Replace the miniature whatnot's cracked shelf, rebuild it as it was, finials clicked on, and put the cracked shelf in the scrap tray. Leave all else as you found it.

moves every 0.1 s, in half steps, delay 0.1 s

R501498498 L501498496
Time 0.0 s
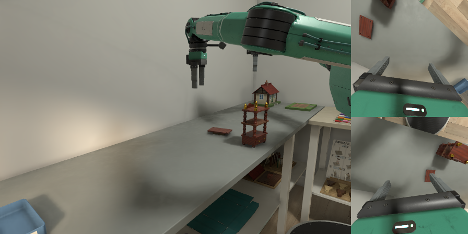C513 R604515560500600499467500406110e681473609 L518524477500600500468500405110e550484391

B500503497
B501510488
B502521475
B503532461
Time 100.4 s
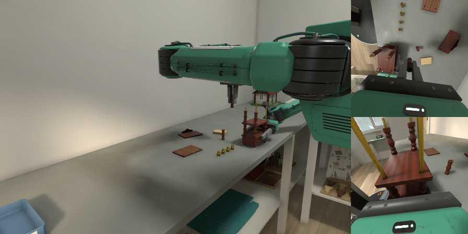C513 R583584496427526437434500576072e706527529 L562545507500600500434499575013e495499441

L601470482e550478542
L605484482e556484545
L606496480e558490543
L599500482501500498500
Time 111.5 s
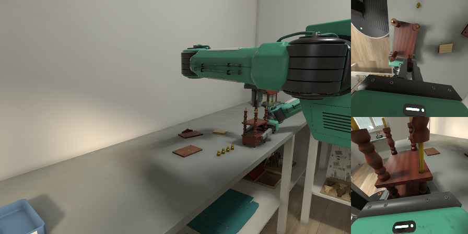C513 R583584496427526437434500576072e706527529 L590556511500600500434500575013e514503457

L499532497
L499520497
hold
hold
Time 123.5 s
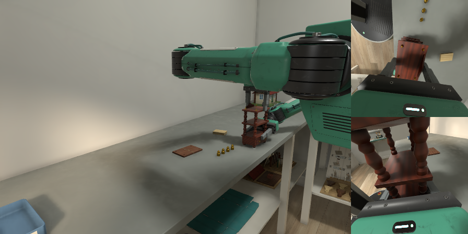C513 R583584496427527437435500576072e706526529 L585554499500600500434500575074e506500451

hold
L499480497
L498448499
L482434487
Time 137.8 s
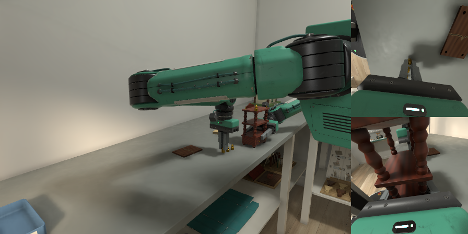C513 R583584496427526437434501576072e706527529 L543588472500600500434500575010e476519411

L517406513e503448520
L531402525
L544404536
L551410541
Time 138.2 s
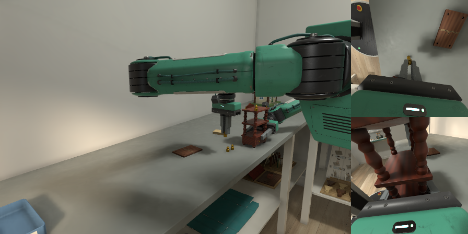C513 R583584496427526437434500575072e706527529 L547570475500600500434500575010e477509415

L555414542
L556414545
L556416545
L556416545e550450559
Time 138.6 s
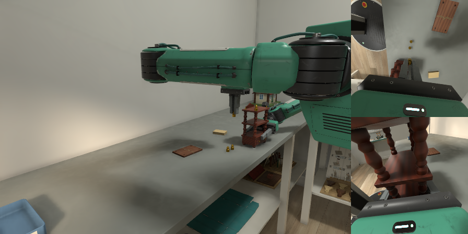C513 R583584496427526437434501575072e706527529 L558551484500600500434500575010e484500428

L556438545e550458555
L558474545
L546512537
L523536517
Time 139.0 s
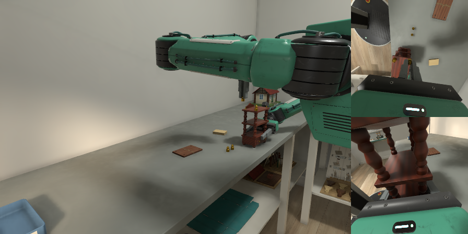C513 R583584496427526437434501575072e705527529 L570539494500600500434500575010e495492440

L505538504
L499524497
hold
L499500497
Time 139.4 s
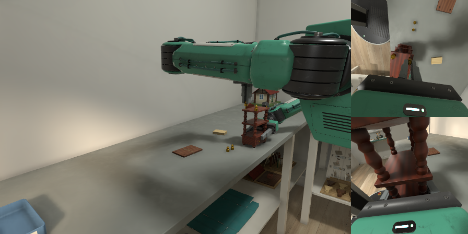C513 R583584496427526437434501575072e705527529 L573546497500600500434500575010e497496443

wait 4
L499500497
hold
hold
L499498497
hold
hold
L499500497
L499502497
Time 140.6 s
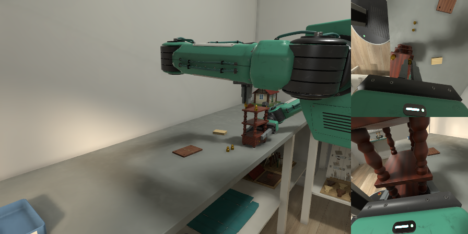C513 R583584496427526437434501576072e705527529 L573546496500600500434500575010e497496443

L499506497
L499508497
L498510499
L500508500
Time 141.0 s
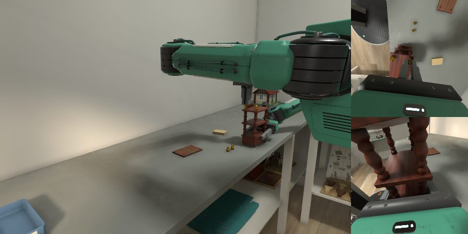C513 R583584496427526437434501576072e705527529 L572547496500600500434500575010e497497443

L501506498
hold
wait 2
L499510497
L499522497
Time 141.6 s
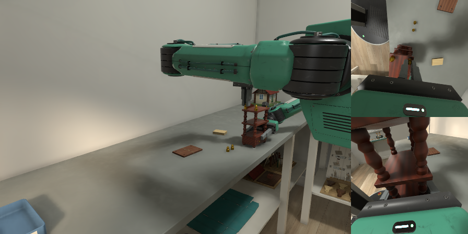C513 R583584496427526437434501576072e705527529 L573548496500600500434500575010e497497443

L499528497
L499534497500500500500
L501532498
hold
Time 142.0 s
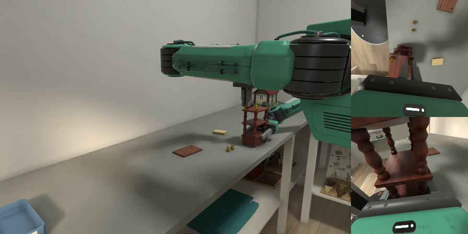C513 R583584496427526437434501576072e705527529 L572549496500600501434499575010e497498443

L501532498
hold
L501530498
L501514498
L501498498
L501494498
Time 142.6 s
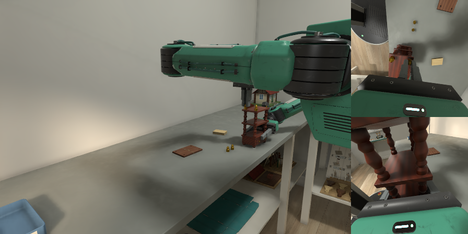C513 R583584496427526437435501576072e705527529 L572549496500600500434500575010e497498443

hold
hold
L499494497500500500516
hold
L499496497
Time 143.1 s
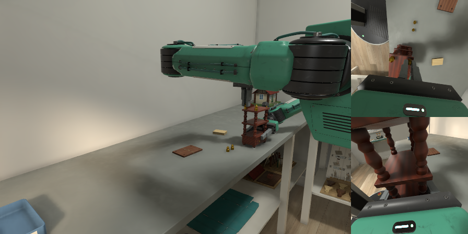C513 R583584496427526437435501576072e706527529 L573549496500600500434500575018e497498443

hold
L499492497e499488497
L499474497e501480498
L489466489
